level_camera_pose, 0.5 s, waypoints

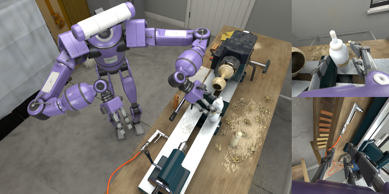R -173 901 499, 38 70 -61, 68 -65 -33, 36. L 309 837 575, 80 50 -34, -39 0 -92, 73. Camera 1050, -4 79 61, 100 6 0
R457725375538570439568435467036 L577709394580550466461500408073

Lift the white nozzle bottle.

R457725375537570439568435467036 L577709394580550466460500408047
